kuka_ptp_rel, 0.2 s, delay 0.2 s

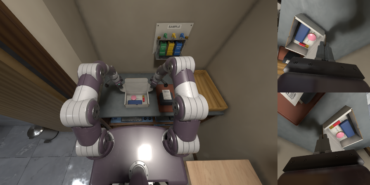R joints -1 34 28 81 21 31 -76, 525 -137 1030, 13 18 -97, -86 50 -2, 2. L joints 0 28 44 66 17 37 -75, 531 147 1029, 11 -18 -98, 88 47 1, 6. Torso joints 846. Base. Camera 13 -1 1710, 55 -1 -83, -2 -100 0

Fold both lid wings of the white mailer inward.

R: PTP_REL {A1 -2.54, A2 -1.12, A3 -0.56, A4 3.43, A5 -4.81, A6 -3.45, A7 20.60}
R: GRIP(0.0)
L: PTP_REL {A1 -2.41, A2 -1.94, A3 0.17, A4 3.68, A5 -4.09, A6 -3.89, A7 19.38}
L: GRIP(0.0)
